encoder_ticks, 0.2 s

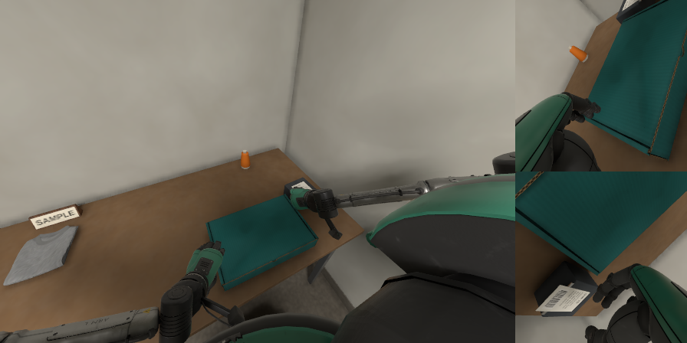R joints 48 85 -89 126 4 -54 -11, 390 -403 180, 51 -77 -39, 47 63 -62, 31, tips 15 24 124, 23 70 125, 6 70 125, -10 40 66, -22 39 60. L joints 63 36 -114 127 0 -69 75, 301 -2 137, 21 7 -97, -77 62 -12, 96, tips 15 12 122, 21 -106 124, 4 -106 126, -13 -106 121, -28 -104 102. Torso joints 421. Base. Head -26 41. Camera 78 -37 689, 67 -33 -66, -43 -90 0
2595,3014,1031,3477,2094,1430,1924,31,15,24,124,23,70,125,6,70,125,-10,40,66,-22,39,60,2770,2455,751,3494,2048,1262,2906,96,15,12,122,21,-106,124,4,-106,126,-13,-106,121,-28,-104,102,421,0,0,2048,1755,2517

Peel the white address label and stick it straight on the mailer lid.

2578,3035,1015,3467,2044,1467,1852,31,15,24,124,23,70,126,6,70,125,-10,40,65,-21,39,60,2770,2455,751,3494,2048,1261,2906,96,15,12,122,21,-106,124,4,-106,125,-13,-106,122,-28,-104,102,421,0,0,2048,1755,2517
